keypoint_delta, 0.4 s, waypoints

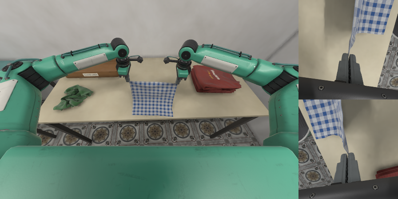R 179 451 449, 1 100 5, 7 -5 100, 1. L -138 454 471, 0 100 5, -7 5 -100, 1. Base. Head 0 55. Camera 1487, 0 82 57, 100 0 0

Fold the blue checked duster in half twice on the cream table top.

R505535550498499490498502481 L503535551500500488499502479 B500500500
